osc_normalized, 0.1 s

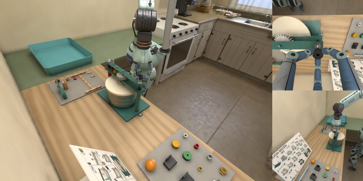R 413 430 278, -1 -1 -100, 50 87 -1, 23, tips 0 -19 146, 19 10 146, -16 10 146. Base. Camera 828 817 661, -55 -53 -64, -74 67 7

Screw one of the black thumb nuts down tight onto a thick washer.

[-0.008, 0.000, -0.014, 0.000, 0.000, 0.000, 0.88, 0.000, 0.000, 0.000, 0.000, 0.000, 0.000, 0.000, 0.000, 0.000, 0.000, 0.000, 0.000]
